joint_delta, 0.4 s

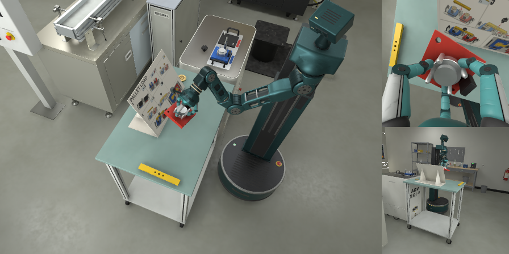R joints 67 47 102 35 -101 140, 366 -485 1066, 17 -30 -94, -96 15 -22, 59, tips 0 -35 152, 33 19 152, -35 20 152. Torso joints 636. Base. Camera 1085 -140 2128, -51 -20 -83, -44 90 5

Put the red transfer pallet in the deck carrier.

R503500508503495502485t500524491i468484485m532483486 B398509398
